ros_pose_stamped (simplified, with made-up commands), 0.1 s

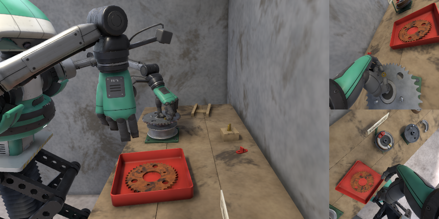R 449 -311 1059, 0 65 -76, -1 -76 -65, 39, tips 16 19 124, 24 74 125, 6 73 125, -10 40 66, -22 39 60. L 557 70 909, 0 1 -100, -56 83 0, 10, tips 17 -29 106, 17 -65 108, 6 -44 72, -10 -40 62, -22 -40 56. Base. Camera 496 -802 1249, 6 95 -32, 99 -9 -7
right_pose: {position: {x: 0.4489, y: -0.3108, z: 1.0593}, orientation: {x: -0.939, y: 0.005, z: 0.001, w: 0.344}}
right_gripper: {position: 0.0391}
right_thumb: {thumb_x: 0.0156, thumb_y: 0.0195, thumb_z: 0.1240}
right_index: {index_x: 0.0240, index_y: 0.0736, index_z: 0.1252}
right_middle: {middle_x: 0.0062, middle_y: 0.0734, middle_z: 0.1251}
right_ring: {ring_x: -0.0101, ring_y: 0.0404, ring_z: 0.0658}
right_little: {little_x: -0.0215, little_y: 0.0390, little_z: 0.0596}
left_pose: {position: {x: 0.5570, y: 0.0701, z: 0.9091}, orientation: {x: -0.292, y: 0.957, z: 0.003, w: 0.001}}
left_gripper: {position: 0.0102}
left_thumb: {thumb_x: 0.0170, thumb_y: -0.0289, thumb_z: 0.1063}
left_index: {index_x: 0.0175, index_y: -0.0645, index_z: 0.1082}
left_middle: {middle_x: 0.0062, middle_y: -0.0436, middle_z: 0.0717}
left_ring: {ring_x: -0.0104, ring_y: -0.0402, ring_z: 0.0621}
left_little: {little_x: -0.0222, little_y: -0.0400, little_z: 0.0557}
base: {forward: 0.0000, left: 0.0000, turn_left: 0.000}

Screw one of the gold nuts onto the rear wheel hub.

right_pose: {position: {x: 0.4492, y: -0.3106, z: 1.0589}, orientation: {x: -0.939, y: 0.005, z: 0.001, w: 0.344}}
right_gripper: {position: 0.0390}
right_thumb: {thumb_x: 0.0155, thumb_y: 0.0192, thumb_z: 0.1241}
right_index: {index_x: 0.0240, index_y: 0.0735, index_z: 0.1252}
right_middle: {middle_x: 0.0063, middle_y: 0.0734, middle_z: 0.1251}
right_ring: {ring_x: -0.0101, ring_y: 0.0402, ring_z: 0.0652}
right_little: {little_x: -0.0206, little_y: 0.0392, little_z: 0.0594}
left_pose: {position: {x: 0.5562, y: 0.0702, z: 0.9087}, orientation: {x: -0.461, y: 0.887, z: 0.000, w: -0.002}}
left_gripper: {position: 0.0105}
left_thumb: {thumb_x: 0.0169, thumb_y: -0.0288, thumb_z: 0.1063}
left_index: {index_x: 0.0173, index_y: -0.0644, index_z: 0.1081}
left_middle: {middle_x: 0.0062, middle_y: -0.0432, middle_z: 0.0733}
left_ring: {ring_x: -0.0104, ring_y: -0.0402, ring_z: 0.0637}
left_little: {little_x: -0.0218, little_y: -0.0397, little_z: 0.0570}
